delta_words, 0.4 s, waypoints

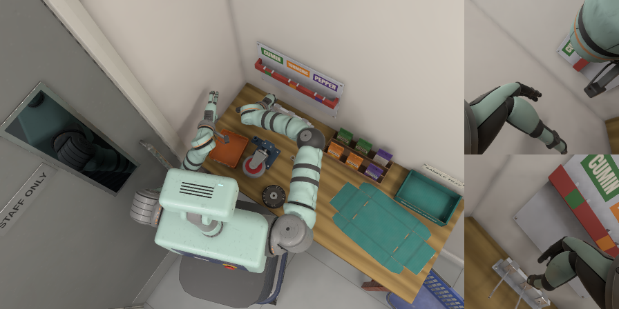R -41 1410 727, 17 98 14, 56 -21 80, 17, tips 12 19 105, 13 60 106, 5 36 63. L -253 1284 678, 6 76 64, -7 65 -76, 81, tips 13 10 103, 18 -89 104, 3 -90 105. Base. Camera 2406, -14 93 34, 99 15 0

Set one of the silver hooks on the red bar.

R right 23 down 83 away 45 tipaway 0 open 1t500500500i500500500m500500500 L right 0 tipaway 0i500500500m500500500 B500500500
